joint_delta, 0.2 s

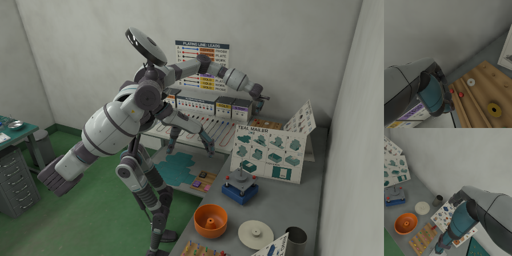R joints 123 111 -63 123 100 -92 14, 348 -579 573, 0 0 -100, 100 0 0, 119, tips 21 -14 152, 30 130 154, 6 130 155. L joints 105 61 -112 79 55 -72 98, 750 625 121, -7 2 -100, -38 -92 1, 13, tips 24 -34 133, 26 -82 135, 9 -54 93. Torso joints 524. Base. Camera 460 -1360 1127, -11 86 -51, 99 11 -3

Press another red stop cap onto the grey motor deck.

R500500500500501500500500t500500500i500500500m500500500 L470480493475492515538501t500501500i500501500m500500500 B500500500
